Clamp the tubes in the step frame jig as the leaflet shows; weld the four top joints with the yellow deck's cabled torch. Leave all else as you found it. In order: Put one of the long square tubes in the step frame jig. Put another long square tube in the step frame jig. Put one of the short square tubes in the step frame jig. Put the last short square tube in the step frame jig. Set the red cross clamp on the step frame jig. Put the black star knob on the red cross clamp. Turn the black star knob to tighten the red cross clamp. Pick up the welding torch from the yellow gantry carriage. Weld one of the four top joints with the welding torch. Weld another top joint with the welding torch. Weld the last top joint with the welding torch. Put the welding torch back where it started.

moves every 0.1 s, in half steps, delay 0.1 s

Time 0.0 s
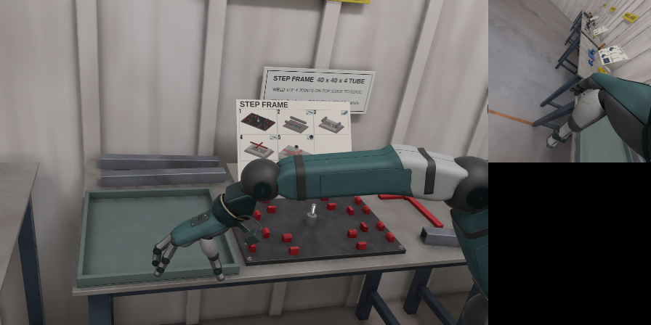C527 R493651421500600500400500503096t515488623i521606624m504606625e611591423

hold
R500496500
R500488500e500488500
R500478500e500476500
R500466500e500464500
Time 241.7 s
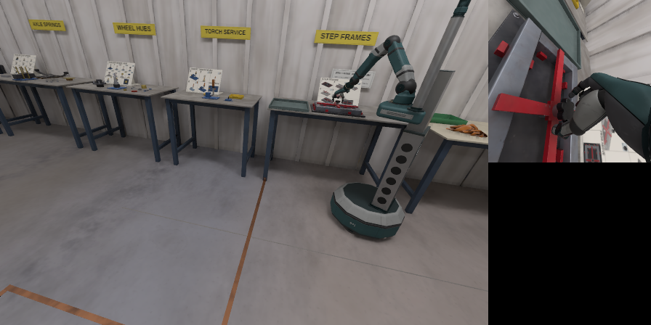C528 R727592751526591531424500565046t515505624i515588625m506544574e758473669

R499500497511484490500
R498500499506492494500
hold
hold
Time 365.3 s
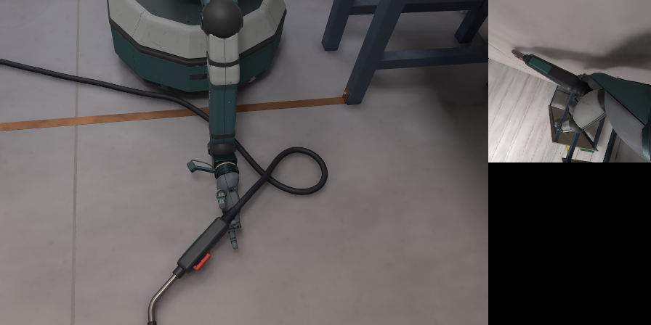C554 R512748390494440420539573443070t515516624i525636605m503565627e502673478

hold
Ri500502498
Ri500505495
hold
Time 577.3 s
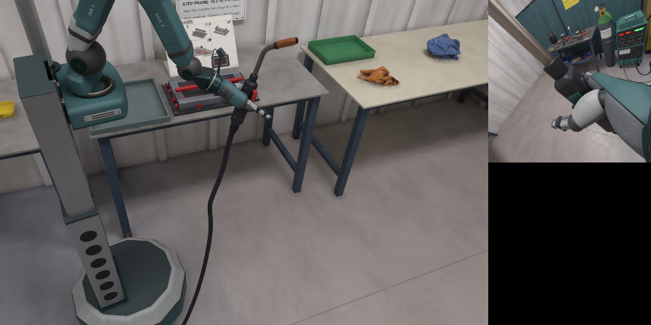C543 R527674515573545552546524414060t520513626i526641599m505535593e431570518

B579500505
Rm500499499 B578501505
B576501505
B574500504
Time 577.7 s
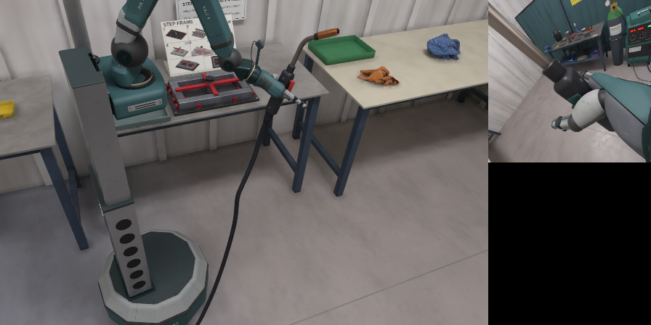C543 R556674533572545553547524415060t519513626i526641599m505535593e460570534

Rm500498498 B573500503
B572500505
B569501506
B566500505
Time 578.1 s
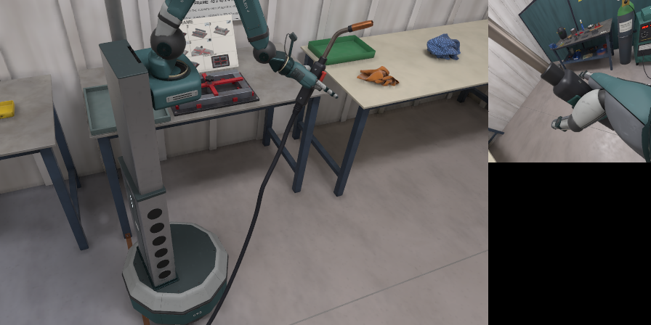C543 R586675551571545554548524416061t519513626i526641599m506536593e486570549

B563500503
B560500503
B558500505
B554500504
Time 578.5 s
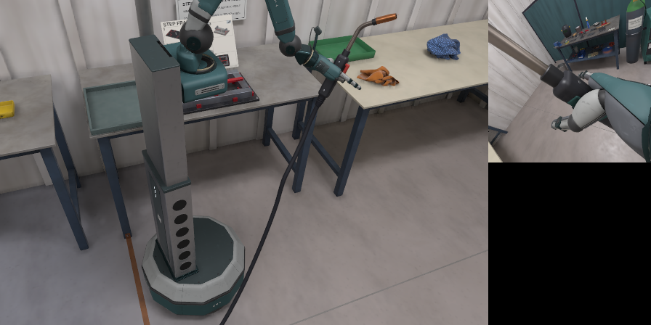C543 R608675564571545554549524416061t519512626i526641599m506536593e509570561

Rt501502500 B550500504
R494490492 B545500503
B541500503
B536500503
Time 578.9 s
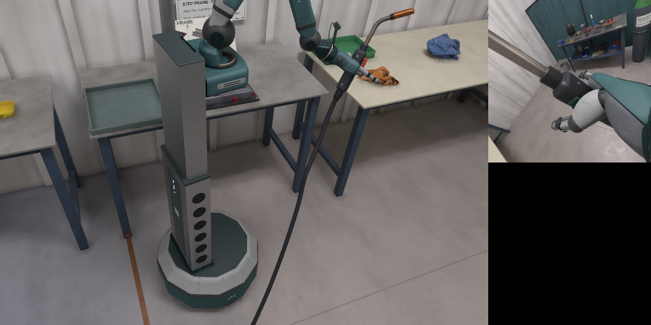C543 R623675574570545555550524417062t518511625i526641599m506536593e526570571

R496492491498502505500m500499499 B532500502
Rt501502500 B528500502
B523500502
B517500501
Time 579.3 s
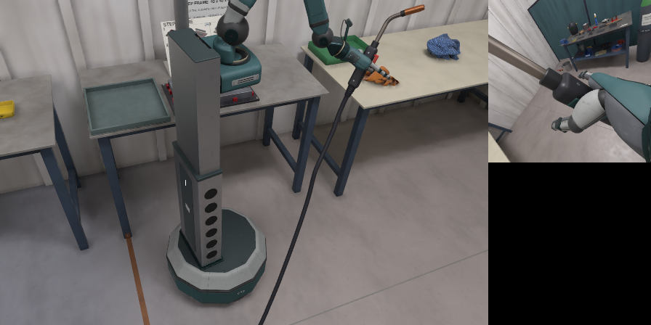C543 R632675580570545556551524417064t518511625i526641599m506538595e536570578

B512500500
Rm500497498 B508500500
B503500503
B500500514
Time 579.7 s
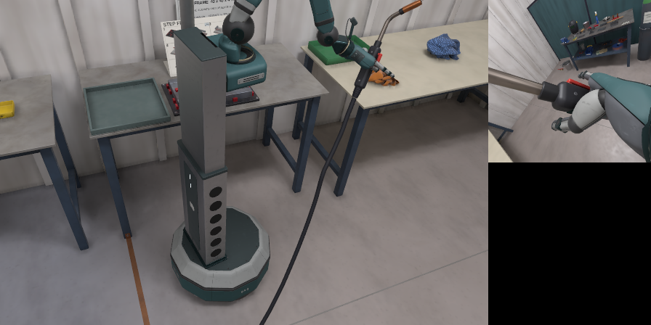C543 R635675583570544556550525417065t518511625i526641599m506541598e539570580

Rm500496496 B499500531
R496492491 B500500548
R498492495m500497497 B500500556
B500500554
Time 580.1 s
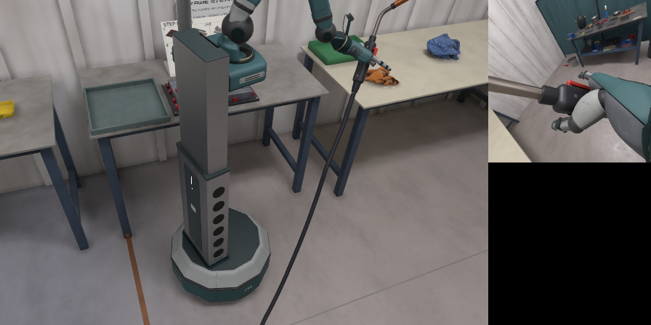C543 R632674603561544565561525425065t518512625i526641599m506541599e538570586

B500500542
R501492488 B500500523
R503492488
hold
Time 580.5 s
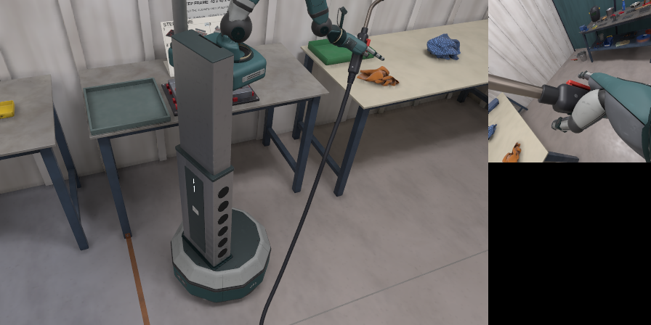C543 R630674611557545569566525429065t519512625i526641599m506542599e537569589

R502492490
R500492491495500502500
hold
hold
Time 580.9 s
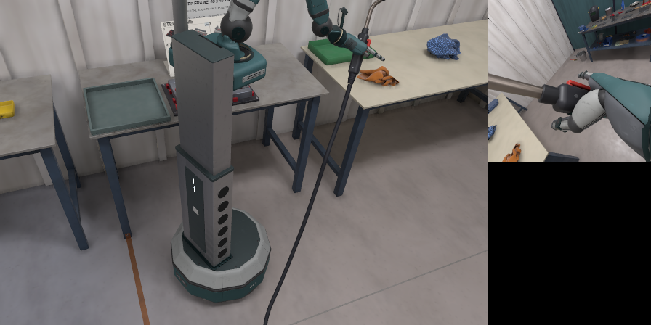C543 R630674611558544569565526429065t519512625i526641599m506542599e537569589

R497494499498500505500
hold
hold
hold
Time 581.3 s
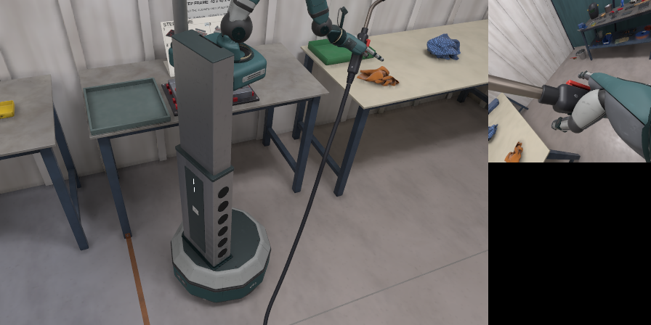C543 R629675612557544569565528429065t519512625i526641599m506542599e537569590

hold
hold
hold
hold
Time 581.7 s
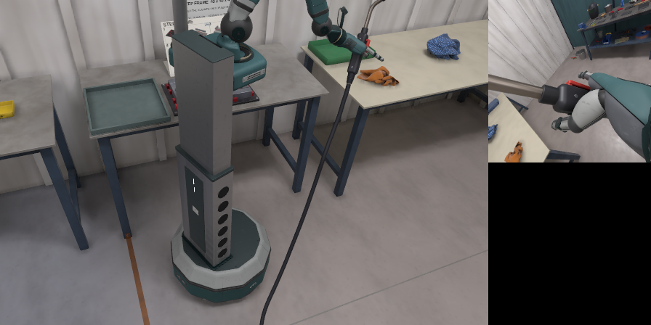C543 R630675612557544569565528429065t519512625i526641599m506542599e537569590

hold
hold
hold
hold
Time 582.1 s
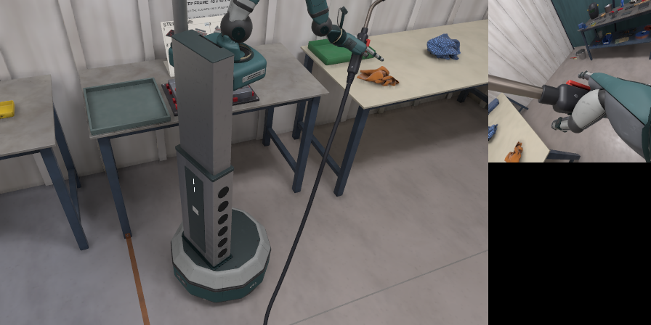C543 R630675612557544569565528429065t519512625i526641599m506542599e537569590

R500492491
hold
hold
hold
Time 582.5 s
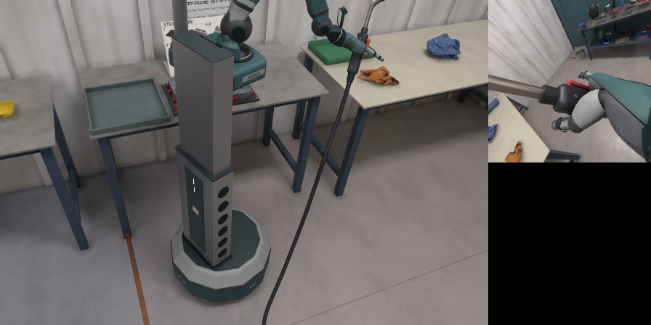C543 R630675612557544569565528429065t519512625i526641599m506542599e536569590

hold
hold
hold
R495496504489494505500
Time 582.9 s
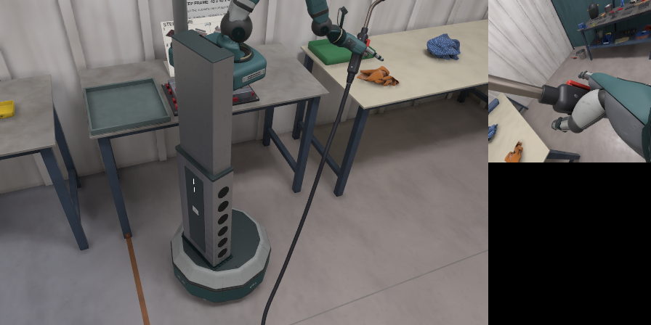C543 R630675612557544569565528429065t519512625i526641599m506542599e536569590

R488500518485490506500
R479506536484482507500
R473510547480478509500
R469512553477474508500
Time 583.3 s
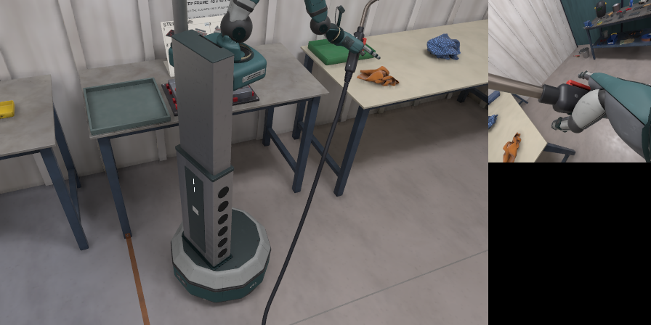C543 R625677620548551572571525434065t519512625i526641599m505542599e536569592

R470512555477472508500
R468514556475472509500
R470514557475470509500
R470512557476470506500
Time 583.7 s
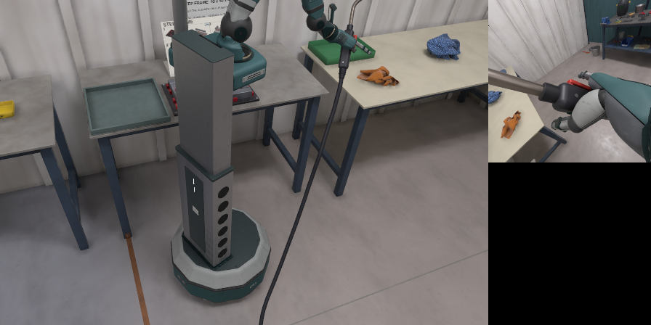C543 R617683635530562572582521447065t519512625i526641599m505542599e535569596

R472512556476470506500
R472512556476470504500
R474510555476468504500
R473510553477468503500t500501500
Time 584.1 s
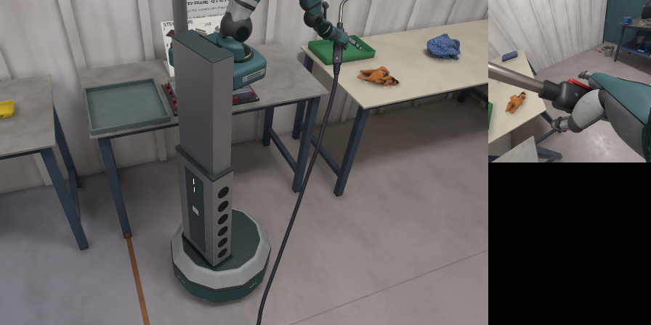C543 R609687648515570570590519462064t520512625i526641599m506541599e535570601

R475510552477468502500m500498498
R475512552477466502500
R477510552477466502500
R477510552477466502500
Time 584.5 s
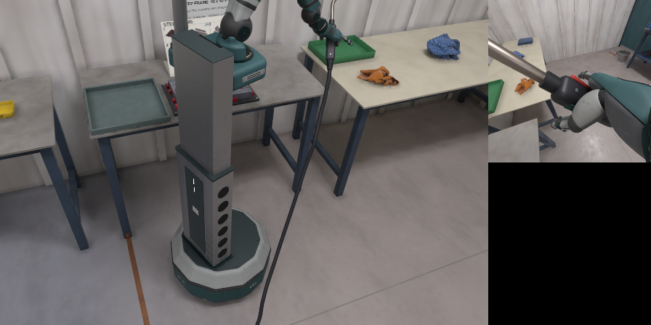C543 R603691659502577564596517477064t520513625i526641599m505542600e536572606

R479510551478466499500
R479510551478466499500
R480510550478466499500
R480510550479466498500
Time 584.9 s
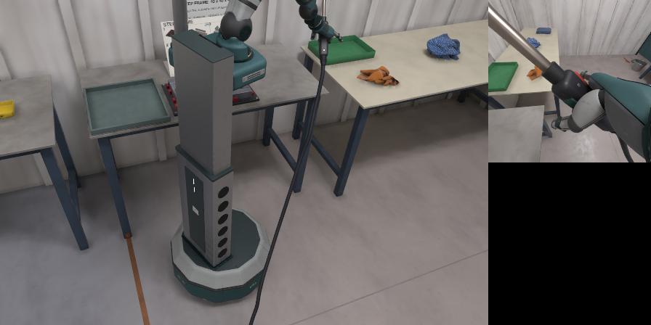C543 R595697673487584553599517497064t520513625i526641599m505542600e536574613

R481508552479466498500
R482508549479466498500
R485506546481468497500
R491504534484472498500
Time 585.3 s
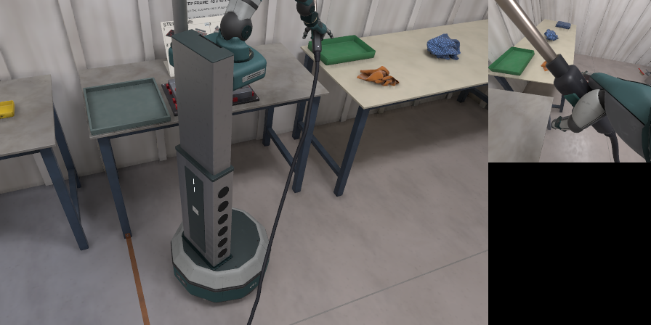C543 R588700684479588543598517512064t520513625i526641599m505542600e536578620

R498500521488478497500
R507494506492484497500
hold
hold
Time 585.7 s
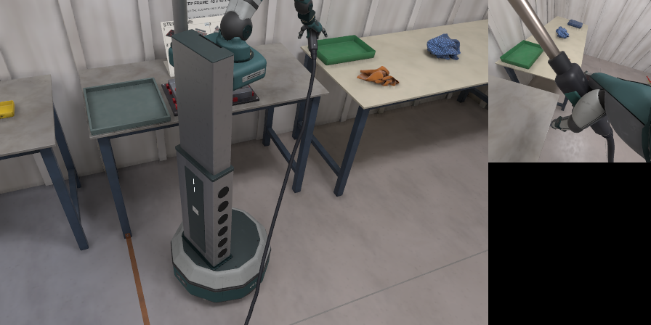C543 R586702688476589538597518519064t520513625i526641599m505542600e536579623

hold
hold
hold
hold
